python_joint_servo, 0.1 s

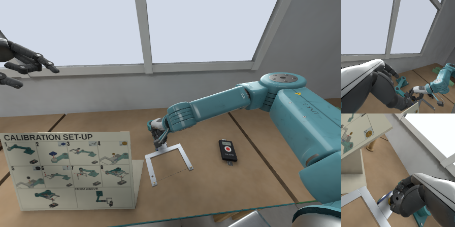R joints 100 39 -102 126 49 -70 79, 462 -91 145, 0 0 -100, 95 30 0, 22, tips 12 29 124, 25 65 125, 5 66 125. L joints 81 36 -20 83 104 -95 37, 499 172 452, -41 -71 -58, -87 50 0, 43, tips 15 -7 124, 15 -87 126, 6 -43 74. Torso joints 285. Base. Head -20 40. Camera 156 -29 550, 72 -26 -64, -34 -94 0
right.servo_j([1.752, 0.687, -1.775, 2.196, 0.847, -1.219, 1.377])
right.gripper.move(0.022)
right.move_thumb(0.012, 0.029, 0.124)
right.move_index(0.025, 0.065, 0.125)
right.move_middle(0.005, 0.066, 0.125)
left.servo_j([1.416, 0.624, -0.344, 1.457, 1.811, -1.657, 0.650])
left.gripper.move(0.043)
left.move_thumb(0.015, -0.007, 0.124)
left.move_index(0.015, -0.087, 0.126)
left.move_middle(0.006, -0.043, 0.074)
torso.move(0.285)
base.move(0.000, 0.000, 0.000)
head.move(-0.349, 0.700)

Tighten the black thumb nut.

right.servo_j([1.738, 0.559, -1.748, 2.175, 0.853, -1.522, 1.751])
right.gripper.move(0.006)
right.move_thumb(0.019, 0.062, 0.109)
right.move_index(0.021, 0.047, 0.119)
right.move_middle(0.005, 0.050, 0.118)
left.servo_j([1.422, 0.623, -0.345, 1.457, 1.811, -1.658, 0.654])
left.move_middle(0.006, -0.043, 0.073)
torso.move(0.284)
